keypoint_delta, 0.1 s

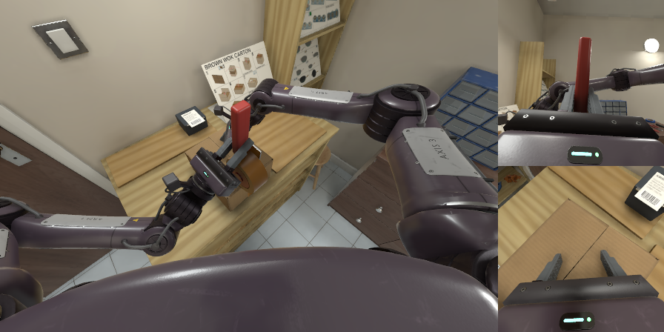R -107 504 430, -57 82 3, 5 0 100, 75. L -12 272 251, 66 -49 57, 68 7 -73, 22. Base. Head -6 56. Camera 1453, 0 83 56, 100 0 0

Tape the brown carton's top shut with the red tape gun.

R501507500502502496502501505 L543518483484498517514501485 B500500500 E499500
